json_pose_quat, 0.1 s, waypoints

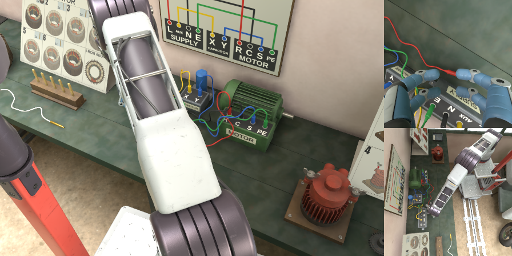R 726 408 66, 9 -21 -97, -42 88 -23, 27, tips 19 -21 131, 18 22 130, -18 22 131, -18 -22 131. Base. Camera -11 -83 965, 59 26 -76, 37 -93 -2
{"arm": {"position": [0.726, 0.408, 0.066], "rotation": [0.023, -0.219, 0.969, -0.111], "gripper": 0.027, "thumb": [0.019, -0.021, 0.131], "index": [0.018, 0.022, 0.130], "middle": [-0.018, 0.022, 0.131], "ring": [-0.018, -0.022, 0.131]}, "base": [0.000, 0.000, 0.000]}

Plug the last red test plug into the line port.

{"arm": {"position": [0.734, 0.407, 0.047], "rotation": [0.044, -0.114, 0.992, 0.002], "middle": [-0.018, 0.022, 0.130], "ring": [-0.018, -0.022, 0.130]}}
